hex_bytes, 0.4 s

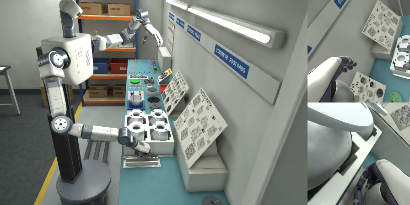R -24 900 993, 6 100 1, 96 -7 26, 0, tips 17 34 106, 19 56 108, 7 43 71, -10 40 63, -21 39 57. L -5 357 1564, 0 100 0, -81 0 59, 96, tips 15 21 118, 21 -114 119, 4 -115 121, -13 -115 117, -28 -113 96. Base. Camera 929, 2 47 88, 100 -4 0

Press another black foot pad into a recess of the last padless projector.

7F882A5FA800800800FFF800800800800800800800800800800800800800800800800800800800800800000800800800800800800800800800800800800800800800800800800
